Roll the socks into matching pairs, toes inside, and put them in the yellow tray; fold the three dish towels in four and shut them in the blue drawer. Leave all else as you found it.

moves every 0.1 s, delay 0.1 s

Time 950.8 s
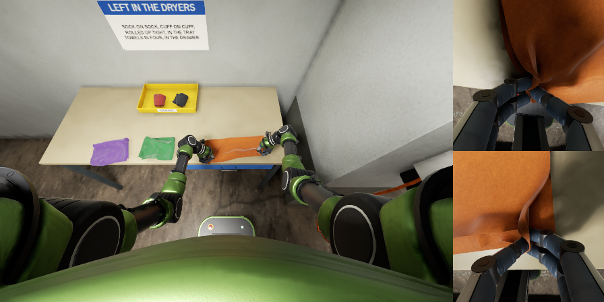C563 R559734369492600500600508499000t500496646i512505647m488503647e566642293 L471735357502600501600498507000t500510645i512497646m488497646e448650274 E500563

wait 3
R500498499500500502500 L499500499500500499500
R501496500501501503500 L499497500500500497500
R502492501501502505500 L498493502500499495500
R503490502501503506500 L498489503501499493500
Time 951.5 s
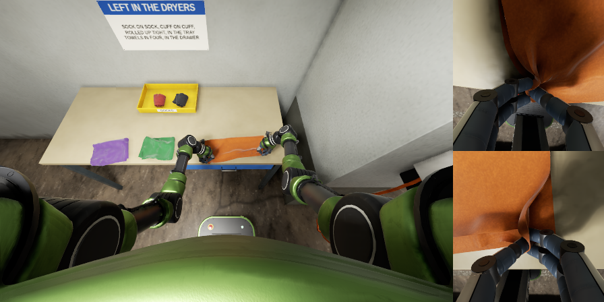C563 R559734369490600500600510499000t500496646i512505647m488503647e566642293 L471735357503600501600497507000t500510645i512497646m488497646e448650274 E500563

R503487502501503507500 L498485504501498491500
R504486503501504508500 L498484504501498490500
R504485503501504508500 L498483505501498490500
R505486503501504509500 L497483505501498490500
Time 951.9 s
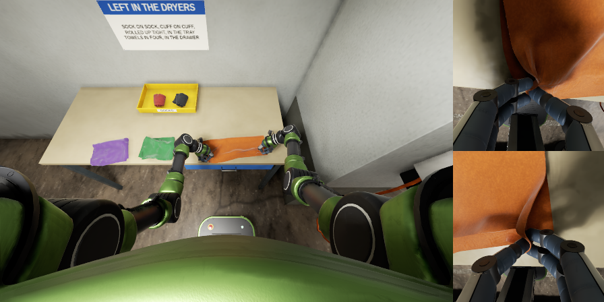C563 R560731370484599501599516496000t500496646i512505647m488502647e568642292 L471732358511599501599489509000t500509645i512497646m488497646e447650273 E500563

R504486503501504508500 L498484505502497490500
R503487503500504508500 L498485505501498490500
R503489502500503507500 L498488503501498492500
R502491501500502505500 L498490503501499494500
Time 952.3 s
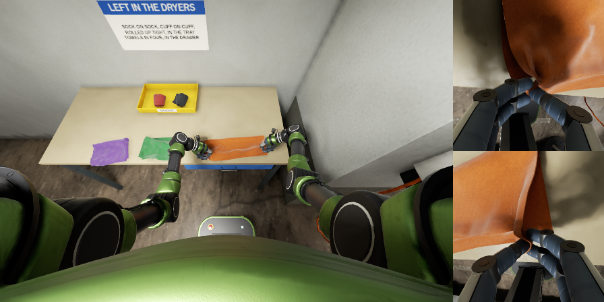C563 R561726371475597503596525492000t500496645i512505647m488502647e570642292 L471727360521598503597478511000t500509645i512497646m488497646e445650273 E500563

L499493501501499496500
R501496500501501502500
hold
R500499499
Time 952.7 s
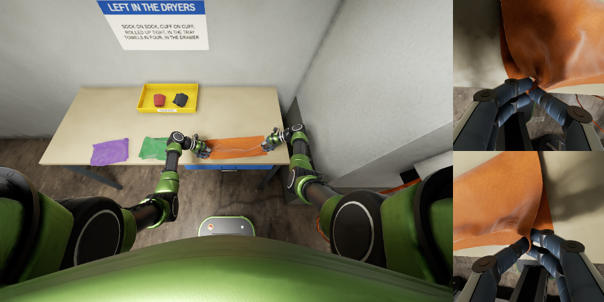C563 R562724372471596503595530491000t500497645i512505647m488501647e571641293 L470724361527596504596473512000t500509645i512497646m488497646e445650273 E500563

R500499499500500500500
hold
hold
hold
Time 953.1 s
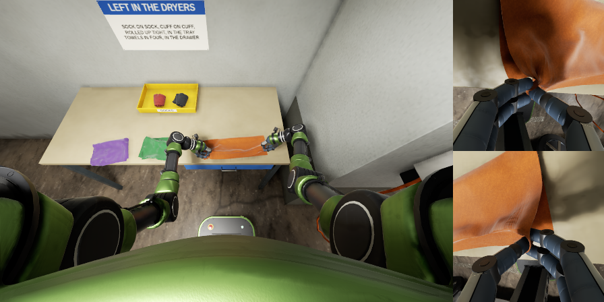C563 R562724372470595504595530490000t500497645i512505647m488501647e571641293 L470724361527596504595473512000t500509645i512497646m488497646e445650273 E500563

hold
hold
hold
hold
hold
hold
hold
Rm500482490
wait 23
R500496501501502501500 L498496501501498498500
R500492503502504503500 L497492504502496497500
R501487507503507505500 L496487508503493494500
R501483509504510507500 L496483511505491492500
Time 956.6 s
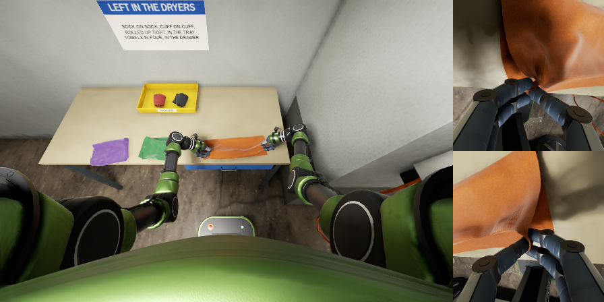C563 R562723373469595505594532489000t500497645i512505647m488501647e571642292 L470723362529596506595471514000t500509645i512497646m488497646e444650273 E500563

R501480512505512509500 L495480514506489491500
R501479514506513509500 L494479516507488490500
R502479516507514510500 L494479518507488489500
R501481517507514510500 L494481518507487489500
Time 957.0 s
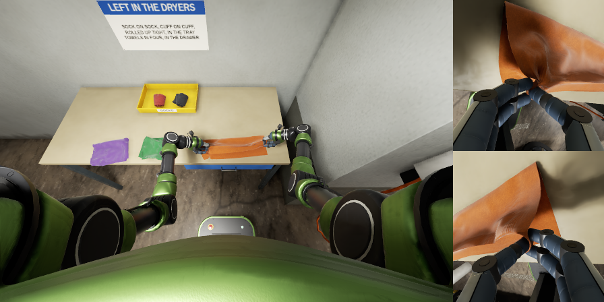C563 R562717377462591514589541479000t500497645i512505647m488501647e572643290 L469717366536592515589461523000t500509645i512497646m488497646e444651271 E500563

R501483517507514510500 L494483519507487489500
R500485518507514510500 L494485520507487489500
R501486518506515510500 L494487521507487490500
R500488519506515509500 L495489522507487491500
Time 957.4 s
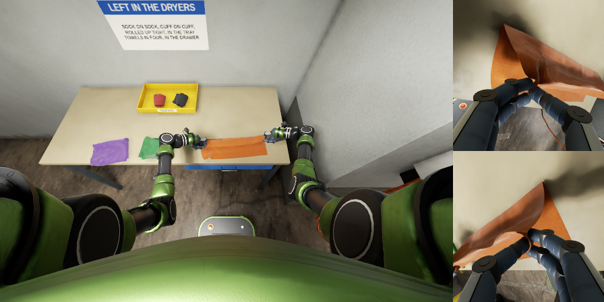C563 R562712384455585528579553469000t500497645i512505647m488501647e572644287 L467712374545585528579448532000t500509645i512497646m488497646e443651270 E500563

R499490519506516507500 L495490523506487492500
R498491520506516506500 L495491524506487493500
R497492521506516506500 L495492525505487494500
R497493522505515506500 L495493526506486495500
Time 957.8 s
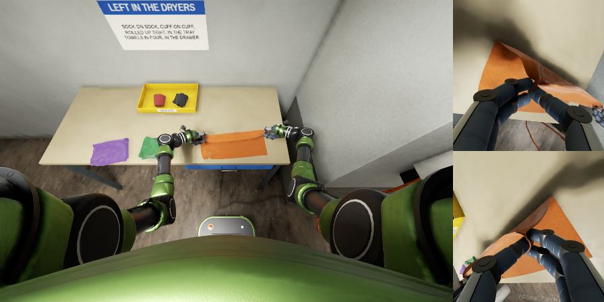C563 R562709390454580539570560461000t500497645i512505647m488501647e571645285 L466709381547580538571440538000t500509645i512497646m488497646e442651270 E500563

R497494522505515506500 L496494527505486495500
R497495522505515505500 L496496527505486495500
R497497522505515505500 L497497526505487495500
R497499522505515505500 L497499525505488495500
